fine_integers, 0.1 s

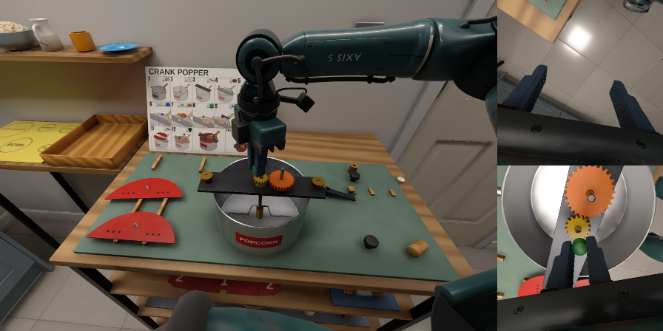R 423 -109 1032, -1 0 -100, -97 -23 1, 16. L 364 360 1032, 0 -1 -100, -100 -8 0, 78. Base. Head -13 41. Camera 112 -19 1313, 74 -17 -65, -23 -97 0
42327,-10884,103184,24566,-19517,-81,1622,36427,36020,103212,23091,-21253,113,7775,0,0,0,-2291,7080

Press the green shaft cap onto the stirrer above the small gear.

42548,-11663,102619,24558,-19525,-78,0,36434,36009,103185,23092,-21254,112,7775,12,5,-2,-2266,7080
